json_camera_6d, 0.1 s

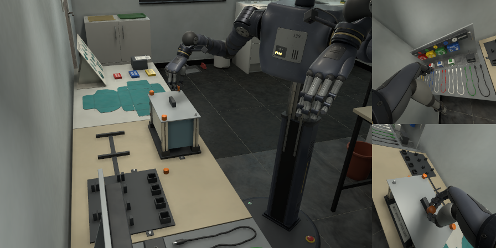R -40 -170 1503, -1 88 48, -65 35 -67, 15, tips 15 30 124, 23 61 126, 7 60 125, -10 42 56, -22 42 51. L 289 -44 738, -1 88 48, 70 -34 63, 96, tips 15 12 123, 21 -106 124, 4 -106 125, -13 -107 122, -28 -104 102. Base. Camera 1638, 1 -88 -48
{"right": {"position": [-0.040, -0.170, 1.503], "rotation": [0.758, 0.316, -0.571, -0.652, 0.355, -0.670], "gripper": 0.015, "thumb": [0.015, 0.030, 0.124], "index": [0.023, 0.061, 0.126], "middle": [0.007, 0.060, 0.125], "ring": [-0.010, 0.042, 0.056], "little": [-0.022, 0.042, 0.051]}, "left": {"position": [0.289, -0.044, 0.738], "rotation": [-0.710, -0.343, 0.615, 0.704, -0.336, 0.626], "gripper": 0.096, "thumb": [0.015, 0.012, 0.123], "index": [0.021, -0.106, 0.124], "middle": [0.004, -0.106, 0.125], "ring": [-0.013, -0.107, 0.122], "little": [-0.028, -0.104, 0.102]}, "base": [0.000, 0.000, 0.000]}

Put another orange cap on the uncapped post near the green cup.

{"right": {"position": [-0.039, -0.193, 1.551], "rotation": [0.812, 0.289, -0.508, -0.584, 0.387, -0.714], "gripper": 0.000, "thumb": [0.017, 0.044, 0.120], "index": [0.023, 0.053, 0.123], "middle": [0.006, 0.055, 0.123], "ring": [-0.010, 0.042, 0.056], "little": [-0.021, 0.041, 0.051]}, "left": {"position": [0.288, -0.044, 0.738], "rotation": [-0.710, -0.342, 0.615, 0.704, -0.336, 0.626], "gripper": 0.096, "thumb": [0.015, 0.012, 0.123], "index": [0.021, -0.106, 0.124], "middle": [0.004, -0.106, 0.125], "ring": [-0.013, -0.107, 0.122], "little": [-0.028, -0.104, 0.102]}, "base": [0.000, 0.000, 0.000]}
